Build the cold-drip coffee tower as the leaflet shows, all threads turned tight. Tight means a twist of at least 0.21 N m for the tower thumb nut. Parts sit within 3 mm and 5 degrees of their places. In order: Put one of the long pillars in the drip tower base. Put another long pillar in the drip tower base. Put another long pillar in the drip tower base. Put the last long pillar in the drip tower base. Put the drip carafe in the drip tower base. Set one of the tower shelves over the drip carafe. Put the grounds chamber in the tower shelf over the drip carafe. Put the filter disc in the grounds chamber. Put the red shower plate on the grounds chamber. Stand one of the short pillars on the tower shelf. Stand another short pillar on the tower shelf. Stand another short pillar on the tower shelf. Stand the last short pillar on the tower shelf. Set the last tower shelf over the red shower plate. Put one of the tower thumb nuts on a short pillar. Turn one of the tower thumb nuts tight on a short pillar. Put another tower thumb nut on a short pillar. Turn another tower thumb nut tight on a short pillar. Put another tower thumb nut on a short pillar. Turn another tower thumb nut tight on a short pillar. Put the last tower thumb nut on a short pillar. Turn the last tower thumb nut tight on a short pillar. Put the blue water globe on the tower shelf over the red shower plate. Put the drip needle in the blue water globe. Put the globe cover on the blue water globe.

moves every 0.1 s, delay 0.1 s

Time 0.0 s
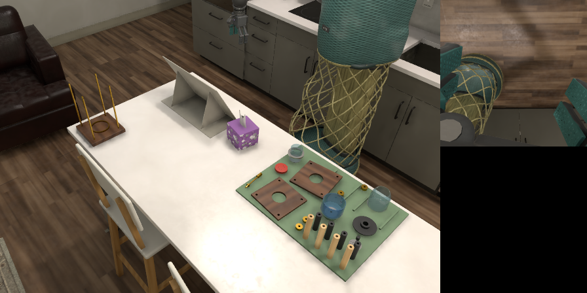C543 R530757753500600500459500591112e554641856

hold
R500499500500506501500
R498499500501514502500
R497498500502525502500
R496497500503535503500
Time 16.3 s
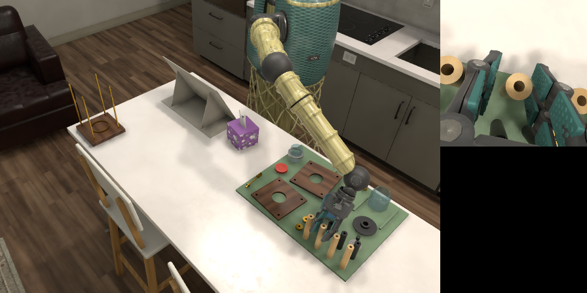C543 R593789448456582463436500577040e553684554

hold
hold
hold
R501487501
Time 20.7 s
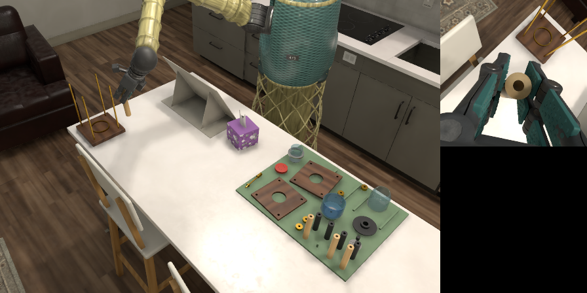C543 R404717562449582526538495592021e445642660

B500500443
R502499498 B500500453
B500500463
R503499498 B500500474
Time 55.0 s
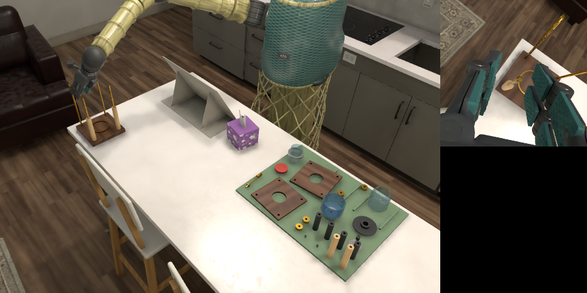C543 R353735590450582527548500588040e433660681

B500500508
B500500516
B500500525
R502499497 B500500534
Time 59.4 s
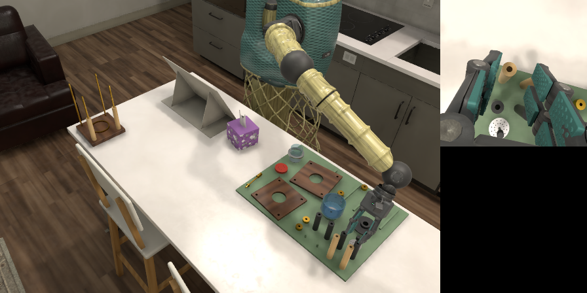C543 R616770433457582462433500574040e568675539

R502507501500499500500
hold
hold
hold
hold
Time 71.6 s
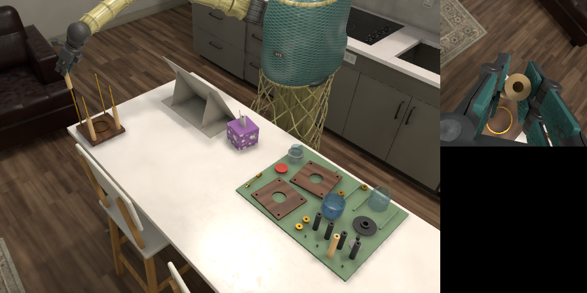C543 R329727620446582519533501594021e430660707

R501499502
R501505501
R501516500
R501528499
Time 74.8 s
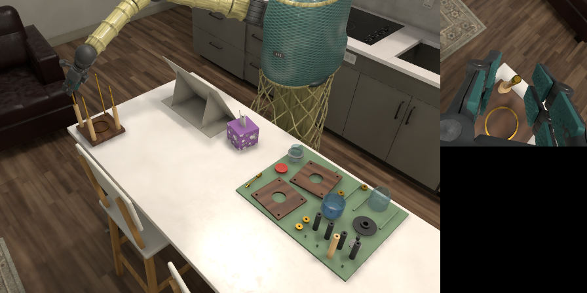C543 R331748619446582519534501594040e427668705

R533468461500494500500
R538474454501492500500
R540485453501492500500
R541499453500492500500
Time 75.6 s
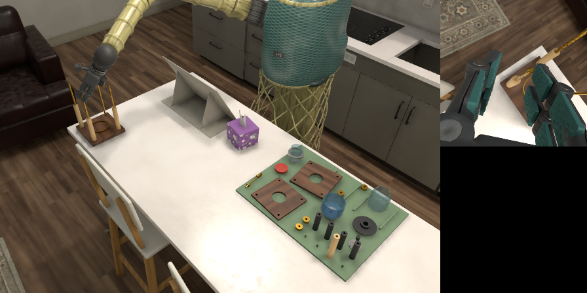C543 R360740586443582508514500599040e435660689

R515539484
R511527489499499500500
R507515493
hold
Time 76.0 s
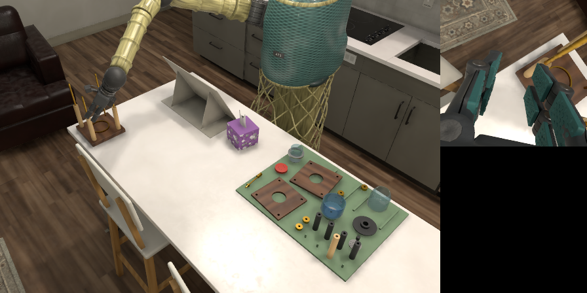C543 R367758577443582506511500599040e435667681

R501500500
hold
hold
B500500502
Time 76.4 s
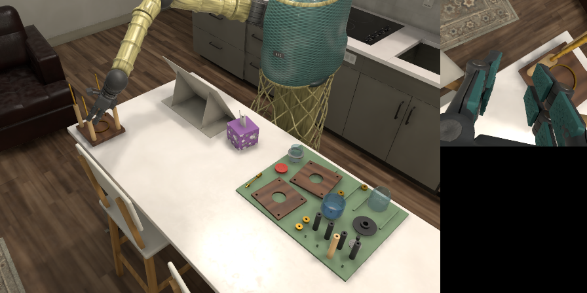C543 R367759577443582505510501599040e435667680

B500500509
B500500519
B500500530
R502499497 B500500540
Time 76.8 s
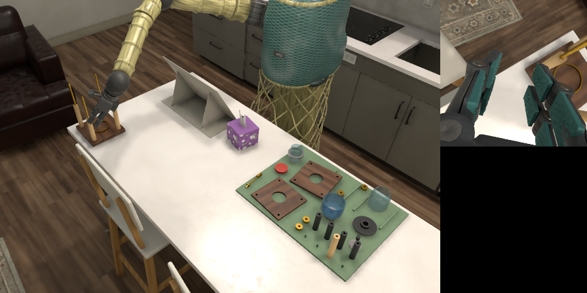C543 R371759570443582503507501600040e436667676

R503499497 B500500548
B500500556
R502499499 B500500563
B500500569
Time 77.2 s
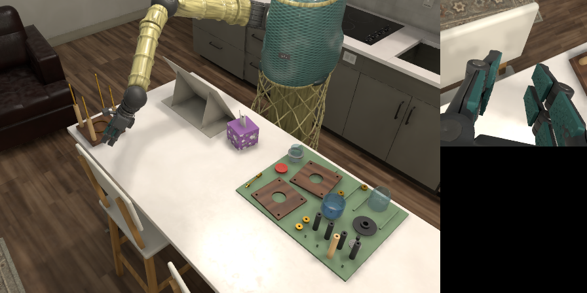C543 R395759537443582495493501600040e444667651

B500500573
R502499499 B500500577
R502499500 B500500578
B500500578
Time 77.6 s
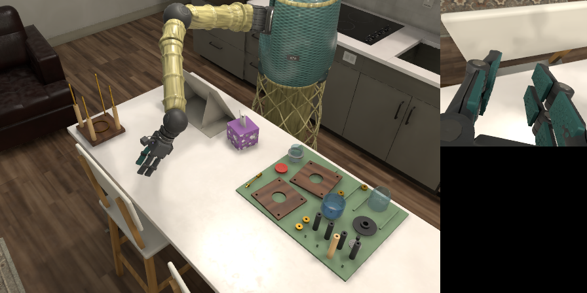C543 R439759495446582483471501596040e462667617

B500500577
B500500575
B500500571
B500500565
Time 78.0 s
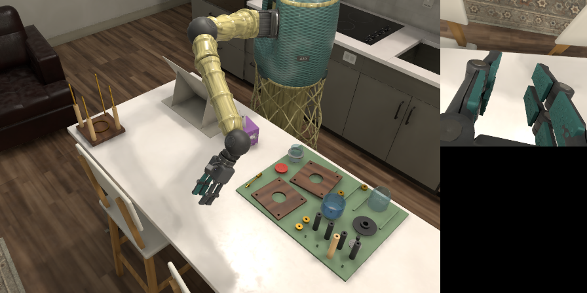C543 R495759462451582471449501586040e488667586

R500499501 B500500559
R499499501 B500500552
R499499501 B500500543
R499499501 B500500534
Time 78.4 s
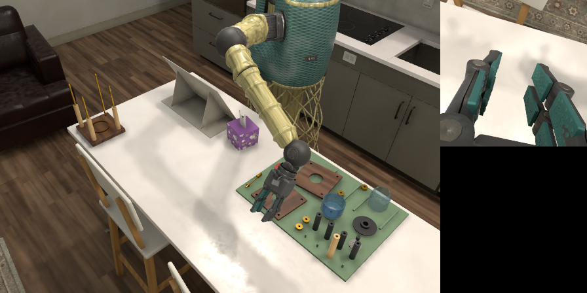C543 R543759446457582462434501575040e514667567

R498499501 B500500524
B500500513
R497500501
hold
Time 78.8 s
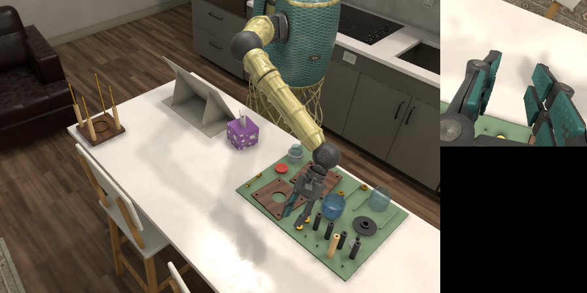C543 R564759443460582459429501570040e525667560

hold
hold
hold
R512502501500498500500
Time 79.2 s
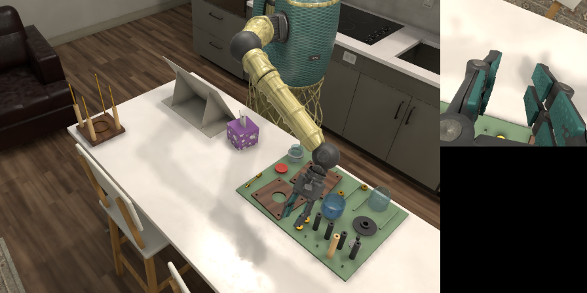C543 R563759443460582459429501570040e524667561

R525506501500497500500
R540510502500495501500
R552512502500493501500
R557513502500492500500
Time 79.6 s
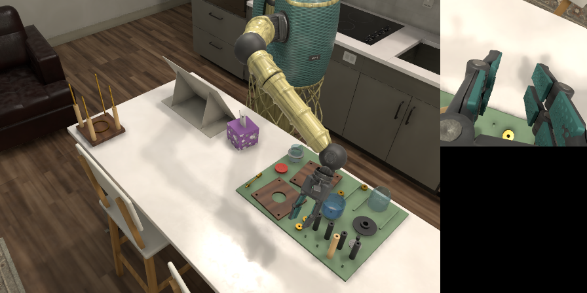C543 R573762443462582457425500567040e530669559

R556514502500492500500
R549516502500494500500
R542516502500496500500
R531513502500497500500
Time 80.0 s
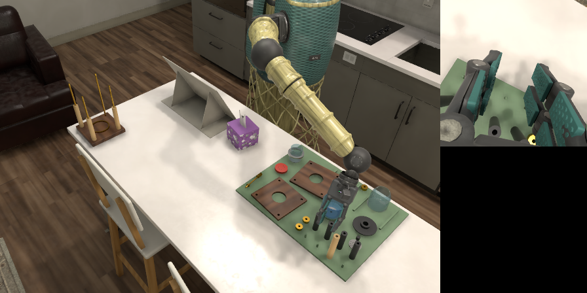C543 R596769444467582454419500558040e545673555

R521508501
R510504501
hold
hold
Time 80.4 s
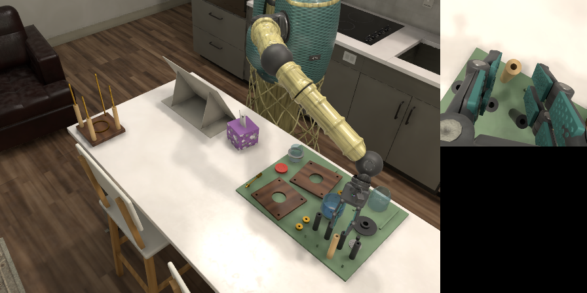C543 R606773444468582453417500556040e552677554

hold
hold
hold
R499499500
hold
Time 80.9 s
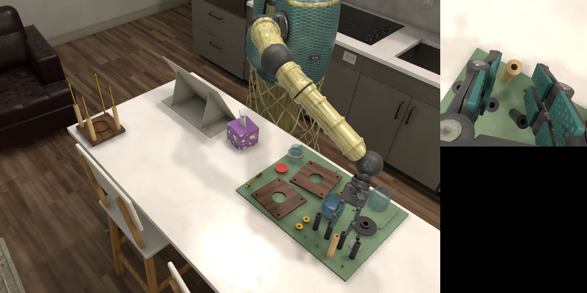C543 R606773444468582453417500556040e552676554

R500500500
hold
hold
R500499500
R499502498
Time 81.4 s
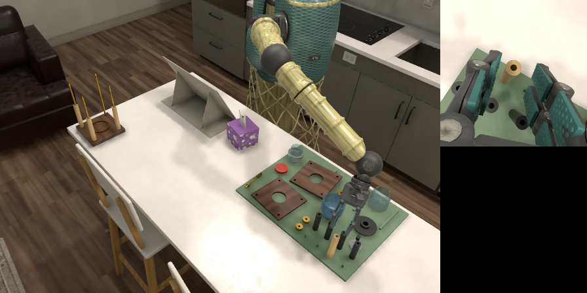C543 R606773444468582453417500556040e552676554

R496507494
R494514489
R492520486
R493523488499499500500
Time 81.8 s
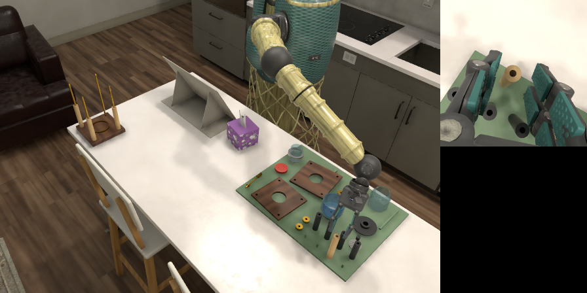C543 R604776441468582453417500556040e553680553

R496523494
R499519499
R501514500
R501509501
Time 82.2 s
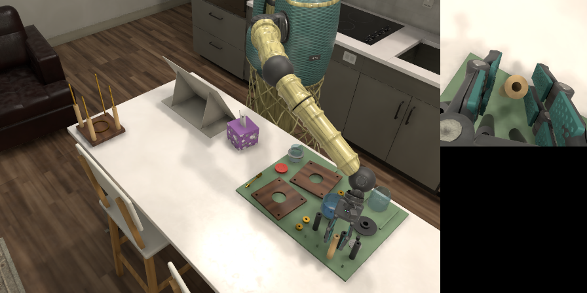C543 R602786438468582452417500556040e554687552

hold
hold
R500499500500500500460
hold
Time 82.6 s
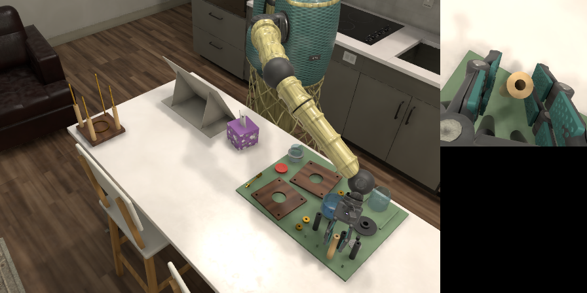C543 R603789438468582452417500556040e555689552

hold
hold
hold
hold
hold
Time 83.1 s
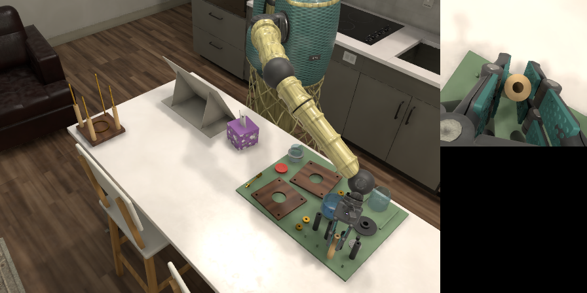C543 R603789438468582452417500556019e555689552

hold
hold
R501500500
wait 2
R501487501
R501474501
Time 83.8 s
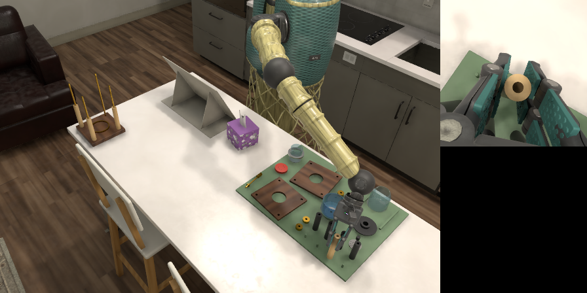C543 R603789438468582452417500556019e555689552

R494462504500501500500
R484459509500503500500
R467461515501505500500
R455467520502506500500
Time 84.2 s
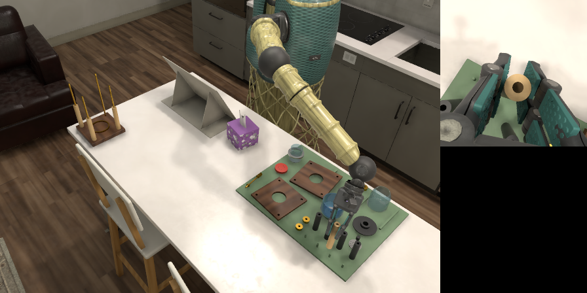C543 R598772440466581453418500558019e550679554

R450469522501507500500
R449469522501507501500
R449469523502507501500
R449469523502508501500
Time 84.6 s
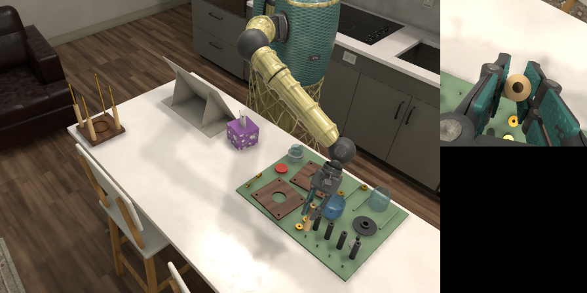C543 R576758450462582457424499565019e530665560

R448469523501508501500
R448469522501508501500
R449468522502508501500
R450468523502507501500
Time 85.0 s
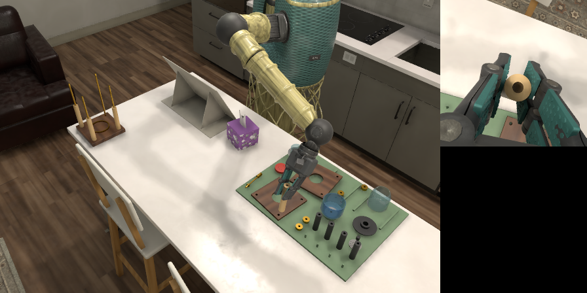C543 R553745459457582462432498573019e512655570

R450469523501507501500
R449469523501508501500
R450469523502507501500
R451469522502506502500
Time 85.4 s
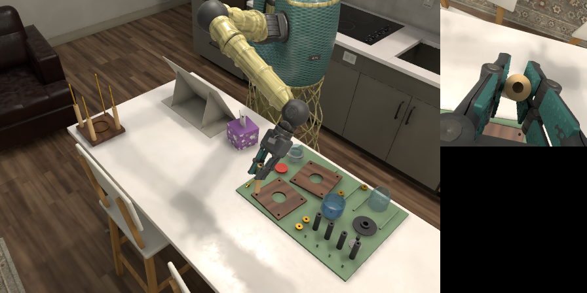C543 R531731469453582467440497580019e495649581

R455472521501505501500
R460475518501504501500
R470481514
R481488509
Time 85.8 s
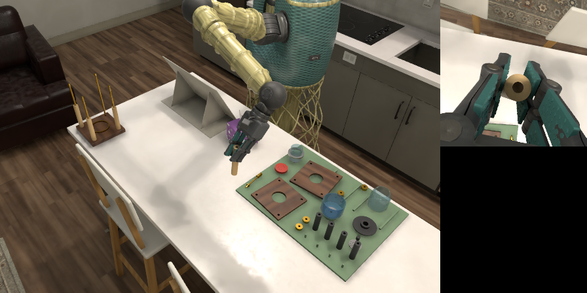C543 R513719478450582471444495583019e481646593

R491494504
hold
hold
hold
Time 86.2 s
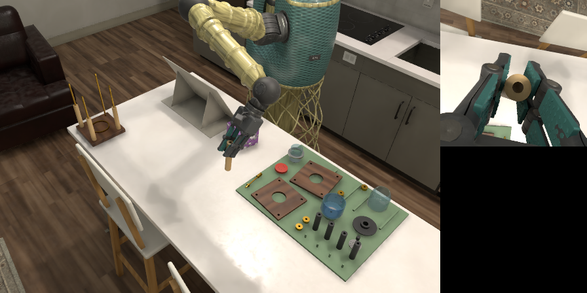C543 R509717479449582472445494583019e477646597

hold
B500500495
B500500486
B500500476
R498499502 B500500466
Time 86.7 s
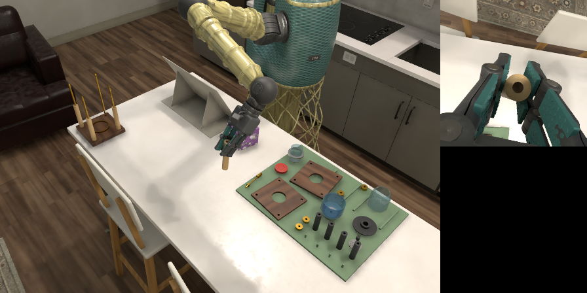C543 R505717481449581473447494584019e475645599

B500500457
R499499501 B500500449
R500499501 B500500441
R500499502 B500500434
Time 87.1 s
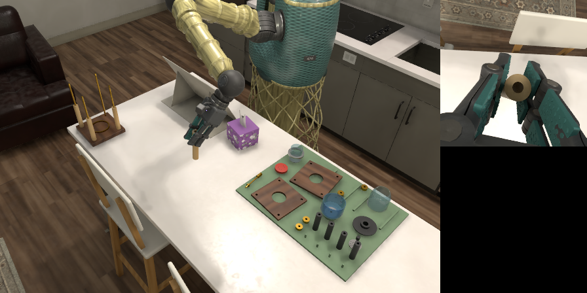C543 R475717496446582480458494590019e461646617

B500500429
B500500426
R501498501500501500500 B500500423
B500500421
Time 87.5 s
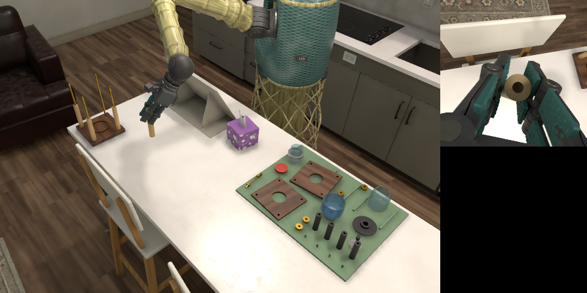C543 R431717529443582492478494597019e444646650

B500500421
R501499501 B500500423
B500500426
B500500430
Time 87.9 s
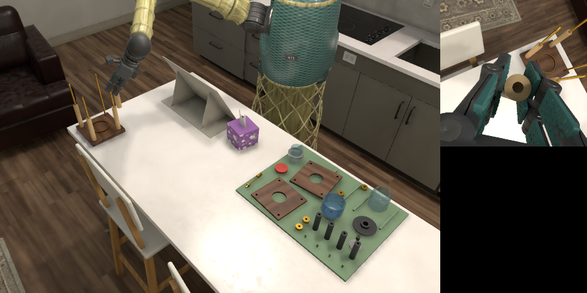C543 R392717576443582506503495600019e434646690

B500500435
R502499499 B500500441
B500500448
R502499498 B500500457
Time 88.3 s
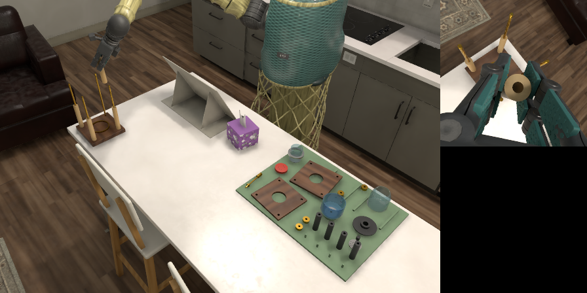C543 R369717621445582517523495597019e432646725

B500500466
R502499497 B500500476
B500500486
R502499497
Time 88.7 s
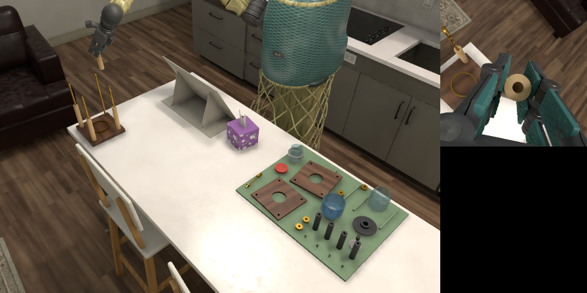C543 R361717647447582523533495594019e435646743

hold
hold
hold
hold
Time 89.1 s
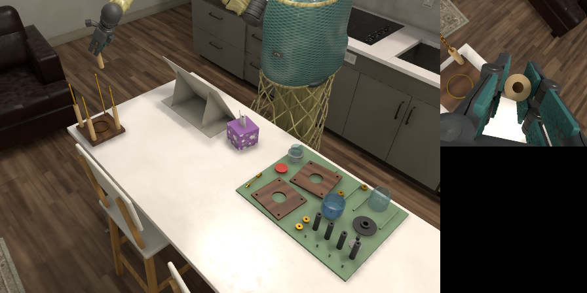C543 R360717648448582524534494594019e435645744

R496500494
R491502488
R488503484499499501500
R488504483
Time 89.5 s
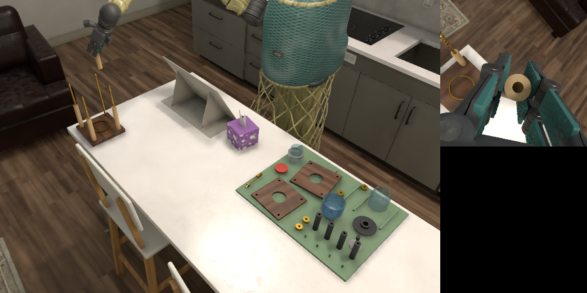C543 R358717646448582524534494594019e435646741

R491505489
R495506494
R499503497
hold
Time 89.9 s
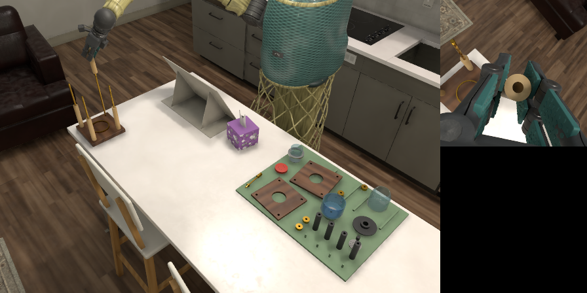C543 R354720641447582523534495594019e434647735

hold
hold
hold
hold
R500499501
